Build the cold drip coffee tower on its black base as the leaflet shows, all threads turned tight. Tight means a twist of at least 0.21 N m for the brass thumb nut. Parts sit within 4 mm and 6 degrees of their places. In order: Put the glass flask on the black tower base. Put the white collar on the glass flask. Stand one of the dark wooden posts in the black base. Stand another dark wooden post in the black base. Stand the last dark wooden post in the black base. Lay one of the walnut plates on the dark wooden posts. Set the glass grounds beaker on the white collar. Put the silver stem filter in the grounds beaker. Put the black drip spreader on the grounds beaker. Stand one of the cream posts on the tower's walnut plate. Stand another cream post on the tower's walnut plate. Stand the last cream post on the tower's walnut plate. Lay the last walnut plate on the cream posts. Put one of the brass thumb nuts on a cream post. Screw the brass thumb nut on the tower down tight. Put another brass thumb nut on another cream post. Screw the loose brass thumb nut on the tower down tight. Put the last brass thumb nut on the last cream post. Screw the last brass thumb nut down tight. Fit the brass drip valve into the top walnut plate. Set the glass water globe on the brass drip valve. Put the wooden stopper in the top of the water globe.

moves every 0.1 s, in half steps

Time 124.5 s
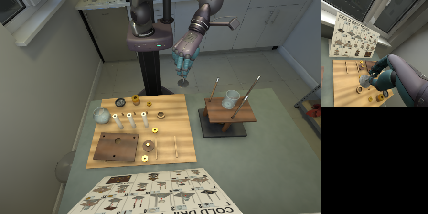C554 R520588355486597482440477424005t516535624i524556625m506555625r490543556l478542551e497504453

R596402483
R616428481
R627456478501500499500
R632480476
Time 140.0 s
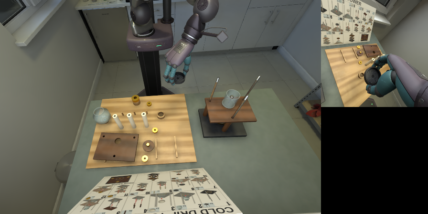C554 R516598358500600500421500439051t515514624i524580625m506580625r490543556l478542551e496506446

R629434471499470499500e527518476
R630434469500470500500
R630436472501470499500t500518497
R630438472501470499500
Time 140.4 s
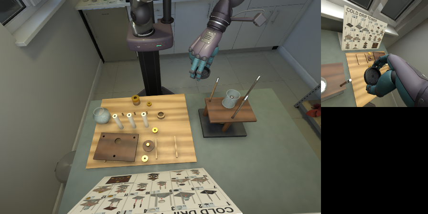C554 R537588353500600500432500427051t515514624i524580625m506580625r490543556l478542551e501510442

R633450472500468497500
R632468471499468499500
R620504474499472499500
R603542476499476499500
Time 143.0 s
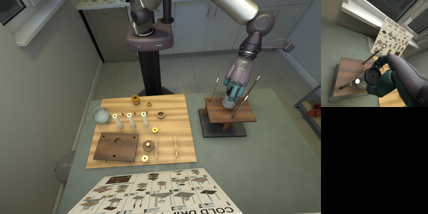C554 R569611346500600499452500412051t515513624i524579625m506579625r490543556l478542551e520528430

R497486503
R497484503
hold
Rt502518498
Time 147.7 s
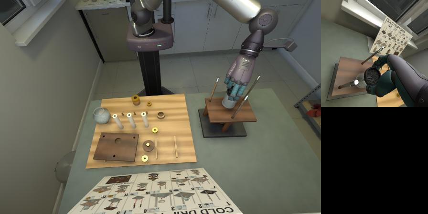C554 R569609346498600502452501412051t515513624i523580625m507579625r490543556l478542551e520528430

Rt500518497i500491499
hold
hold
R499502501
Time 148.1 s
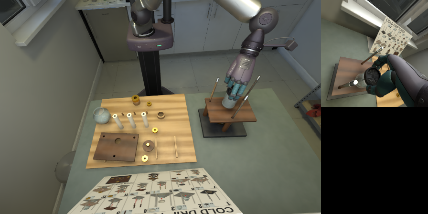C554 R569609346498600502452501412051t515514624i524580625m507580625r490543556l478542551e520528430

R499506501e497506492
R499510501
R497512503
R497512503
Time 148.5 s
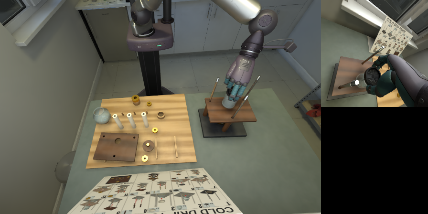C554 R569610346498600502452501412051t514514624i524580625m507580625r490543556l478542551e520529429

R497512503
hold
Rt502518497m499491498
hold
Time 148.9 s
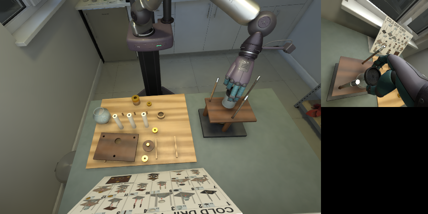C554 R569611346498600501452500412051t514513624i524579625m507579625r490543556l478542551e520529429

hold
R499498504
R499490504
R499486504
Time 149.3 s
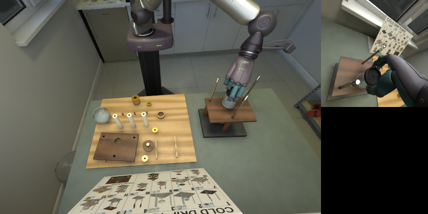C554 R569611346498600501452500412051t515513624i524579625m506579625r490543556l478542551e520529429

R497484503
R497486503
hold
hold
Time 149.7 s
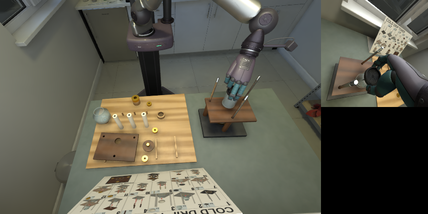C554 R569609346498600502452501412051t515513624i524579625m506579625r490543556l478542551e519528430

hold
R499502501
R499506501
R499510501
R497510503
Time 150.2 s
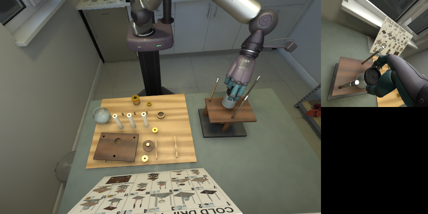C554 R569610346498600502452501412051t515513624i524579625m506579625r490543556l478542551e520529429

R497510503
R497510503
hold
R497508503
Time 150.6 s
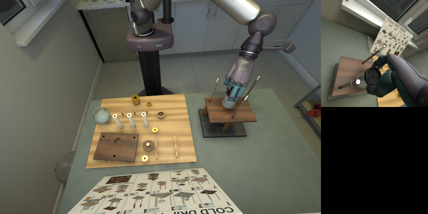C554 R569611346498600501452500412051t515513624i524579625m506579625r490543556l478542551e520529429

hold
hold
R497498503
R497490503
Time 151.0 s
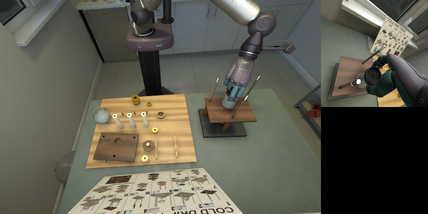C554 R569611346498600501452500412050t515513624i524579625m506579625r490543556l478542551e520529429

R497484503
R497482503
R497484503
hold
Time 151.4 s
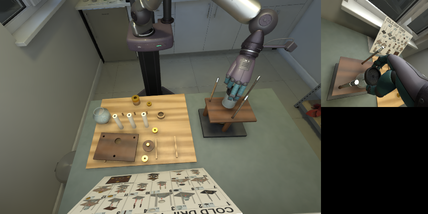C554 R569609346498600502452501412051t515513624i524579625m506579625r490543556l478542551e520528430

hold
hold
hold
R499498501503500500500
R499500501506500503500
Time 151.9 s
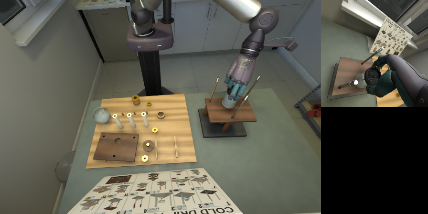C554 R569609346498600502452501412051t515513624i524579625m506579625r490543556l478542551e519528430

R499500501507500501500
R499500501507500501500
R499498501504500501500
hold
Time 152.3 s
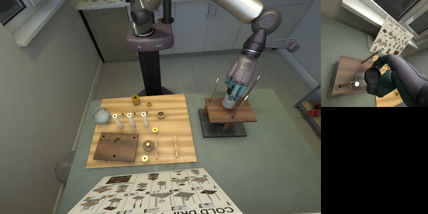C554 R569609346497600506452504412051t515513624i524579625m506579625r490543556l478542551e520530428

hold
hold
R499500504501500501500
R500504506
hold
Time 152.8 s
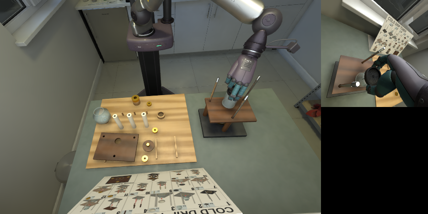C554 R569609346496600506452504412051t515513624i524579625m506579625r490543556l478542551e520530428

R500506503
R499506501
R497508500
R496510501
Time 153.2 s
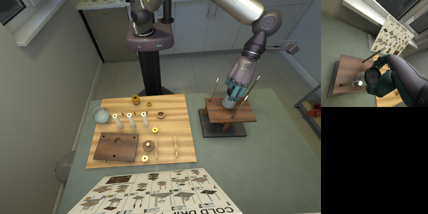C554 R569611346496600507452504412051t515513624i524579625m506579625r490543556l478542551e521531428

R494510500i498492500m501492499
hold
hold
hold
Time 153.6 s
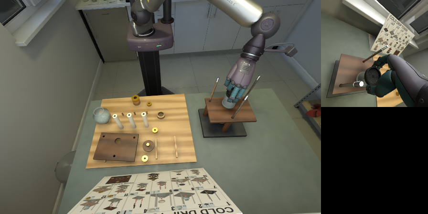C554 R569612346496600507452504412051t515514624i524580626m506580625r490543556l478542551e521531427

hold
Rt500509499i499495499m500495499
Rt499500500i501500500m500499500
Rt500498500i500502500m500502500
Rt500497500i500505500m500505500
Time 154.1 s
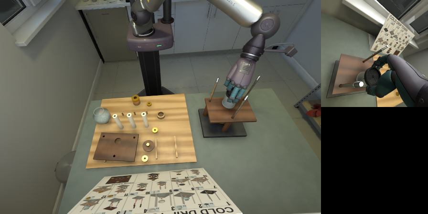C554 R569612346496600507452504412054t515511624i524581626m506580625r490543556l478542551e521531427

Rt500494500i499508500m500508500r500499502l500499501
Rt500494500i500505500r500496504l501497503
Rt500497500m500503500r500499505l501498505
Rr500499503
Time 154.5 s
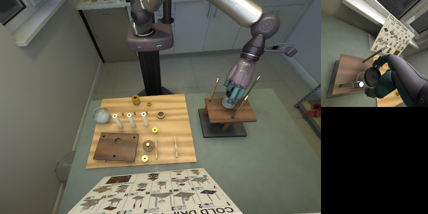C554 R569612346496600507452504412067t515506624i524587626m506588625r490541560l479539554e521531427

Rr500501504
R497496503r500501503l500500502
R497482503r500500503
R497458503l500500502
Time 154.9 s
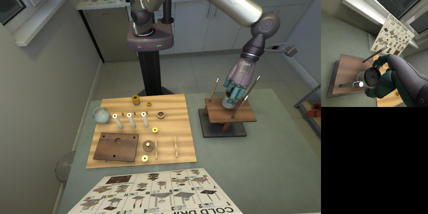C554 R569612346496600507452504412066t515506624i524587626m506588625r490542564l479539557e521531427

R496424501
R494390503r500499501l500500502
R483370500r500499501
R465366501500502500500r500499501
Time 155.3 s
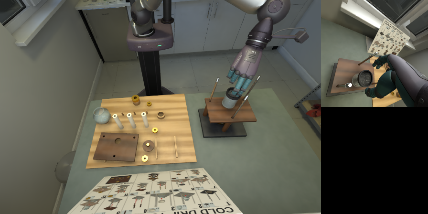C554 R568598346496600507452504412066t515506624i524587626m506588625r490540565l478539559e518527429

R436384498500504500500r500500501
R405416495499506499500
R378456494499506499500
R361492494496506499500
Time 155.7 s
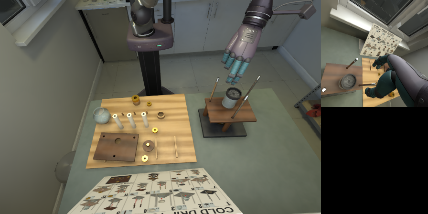C554 R556583345497600506450504413066t515506624i524587626m506588625r490540566l478539560e510519433

R353520494496508499500
R353536494496508499500e432456522
R352544492497508500500e436466518
R353546494497508500500
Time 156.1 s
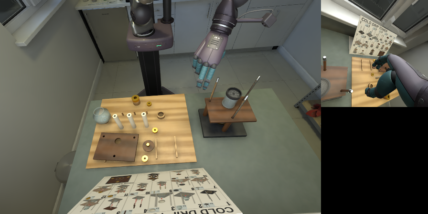C554 R534587343498600504447502415066t515506624i524587626m506588625r490540566l478539560e499511437

R352546495497508500500
R352546495496508499500
R350546494497508497500
R352546492497508497500
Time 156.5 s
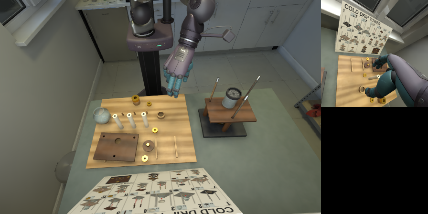C554 R511595342498600503443501418066t515506624i524587626m506588625r490540566l478539560e491508440

R352546492497508497500
R353550494496508499500
R363560495496508499500
R380578495
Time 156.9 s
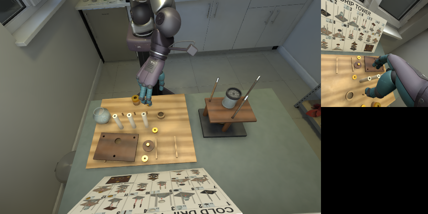C554 R488603340500600501440501420066t515506624i524587626m506588625r490540566l478539560e486507439

R407594497497506500500
R439606498
R467598501
R486578503
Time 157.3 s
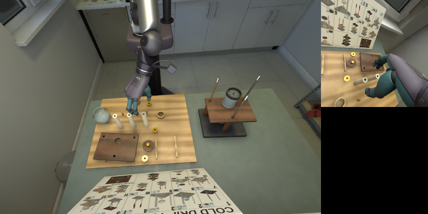C554 R476618339500600500438500422066t515506624i524587626m506588625r490540566l478539560e487511432

R494550503
hold
R499510501
hold
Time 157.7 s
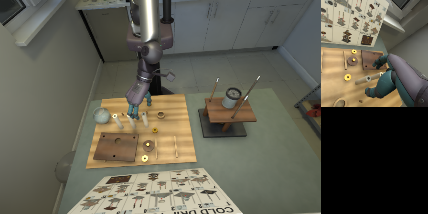C554 R475625339500600500438500422066t515506624i524587626m506588625r490540566l478539560e489513429

hold
hold
R499514501t500507501i500495500m500494500
R499532501t500513501i500489500m500488500e506514480
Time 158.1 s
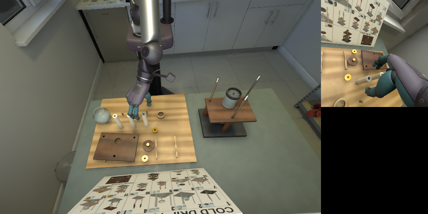C554 R475626339500600500438500422059t515510625i524584626m506584626r490540566l478539560e489514428

R499550501t500512500i500489500m500488500
R497556503t500510500i500489500
R497550503t500503500i500494500m500494500
R499538504t500503500
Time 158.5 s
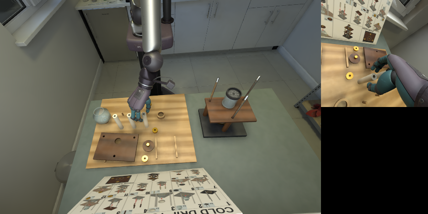C554 R475634339500600500438500422037t515520625i524572626m506573626r490540566l478539560e492517424

R500522503t500502499i500498499m500498499
Ri500499500
Rt500501500
hold
Rm500500501
hold
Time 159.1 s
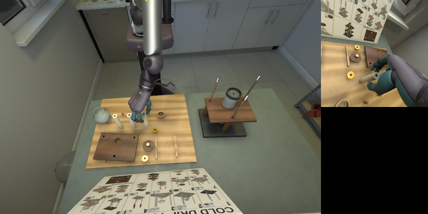C554 R475637339500600500438500422034t515522624i524571626m506572625r490540566l478539560e493519422

Rt501509500i498497500m498496501
hold
Rt501508500i499497500m498496501
Ri499497500m499496501
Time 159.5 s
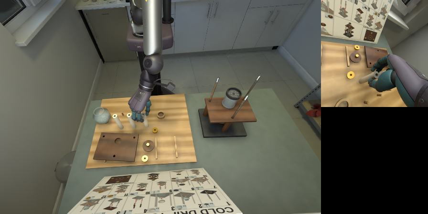C554 R475637339500600500438500422021t516531625i522568626m504567626r490540566l478539560e493519422

Ri500497500m500496500
Ri500497500m500495499
Ri500497500m500495499
Ri500497500m500495499
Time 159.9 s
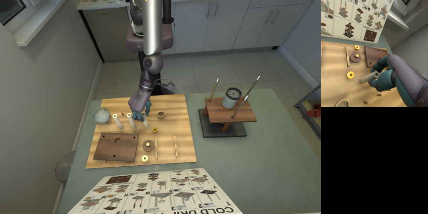C554 R475637339500600500438500422016t516532625i522564626m504562626r490540566l478539560e493519422

Ri499497500m500495499
Rt499502499i499496500m501495499
Rt499504499i500496500m501495499
Rt499506498i500495499m501494498
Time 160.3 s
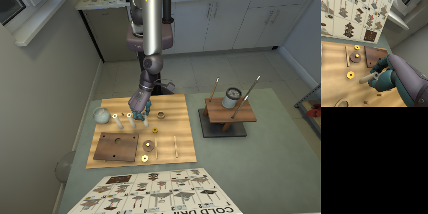C554 R475637339500600500438500422014t516530625i521560626m504559626r490540566l478539560e493519422

Rt499508498i500494499
Rt499510498i499493498m500494497
R499496501
R499484501
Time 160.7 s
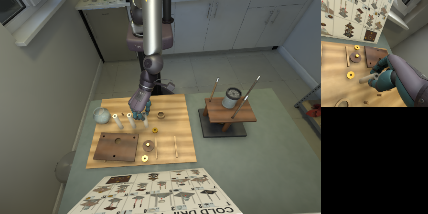C554 R475636339500600500438500422013t515530625i521558626m504558626r490540566l478539560e493519422

R499466501
R497450503
R497442503
R497434503
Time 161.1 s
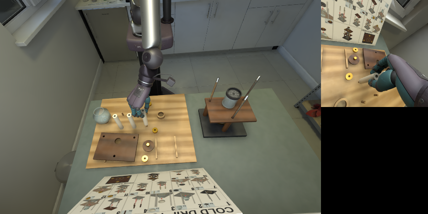C554 R475630339500600500438500422013t515530625i521558626m504558626r490540566l478539560e491516425

R499430501
R499436501
R499450501
R497470503
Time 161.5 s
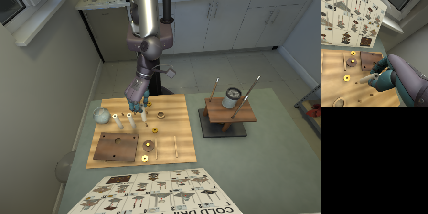C554 R475620339500600500438500422013t515530625i521558626m504558625r490540566l478539560e487511430

hold
hold
hold
hold
R499474501
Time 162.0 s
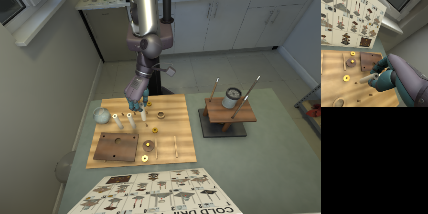C554 R475619339500600500438500422013t515530625i521558626m504558625r490540566l478539560e486511431

R499448501
R499408501
R499382504
R504364504500498500500
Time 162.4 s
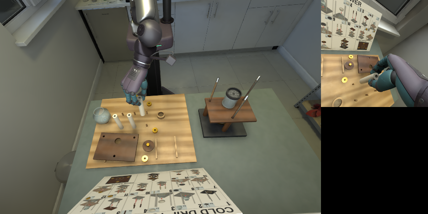C554 R475605339500600500438500422013t515530625i521558626m504558625r490540566l478539560e483507437

R513358504
R524358504501494499500
R537360506501492499500
R554366509501490499500
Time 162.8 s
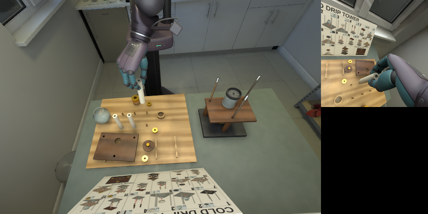C554 R480583340500600500440500420013t515530625i521558626m504558625r490540566l478539560e480503446

R571374512500488500500
R589388513501484499500
R605404512501480499500
R617424513501478499500
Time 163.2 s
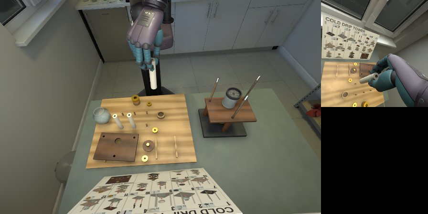C554 R494566341500600501447501415013t515530625i521558626m504558625r490540566l478539560e480501450

R627440515501476499500
R636458517501476499500
R640472516500474497500
R641486517500474497500
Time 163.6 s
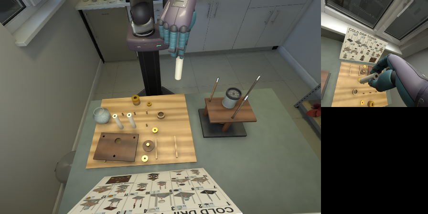C554 R515559343501600501459501409013t515530625i521558626m504558625r490540566l478539560e484502449

R643496516500474497500e531516472
R643502516500474500500e535520468
R643504516501474499500
R641504517501474499500
